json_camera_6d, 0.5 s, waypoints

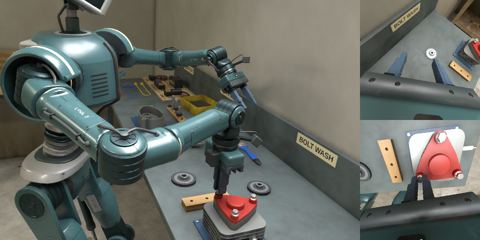R 106 178 859, -5 92 38, 45 36 -82, 12. L 238 -55 1139, 51 85 -16, -65 26 -71, 60. Base. Camera 606, 5 -93 -37
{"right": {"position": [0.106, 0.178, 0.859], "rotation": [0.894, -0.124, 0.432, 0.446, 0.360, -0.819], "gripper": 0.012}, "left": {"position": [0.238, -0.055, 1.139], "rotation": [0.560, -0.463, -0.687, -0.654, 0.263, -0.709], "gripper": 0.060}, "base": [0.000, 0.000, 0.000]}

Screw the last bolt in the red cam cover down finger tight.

{"right": {"position": [0.103, 0.179, 0.859], "rotation": [0.751, 0.290, -0.593, -0.658, 0.249, -0.711], "gripper": 0.000}, "left": {"position": [0.237, -0.055, 1.138], "rotation": [0.559, -0.464, -0.688, -0.654, 0.263, -0.709], "gripper": 0.060}, "base": [0.000, 0.000, 0.000]}
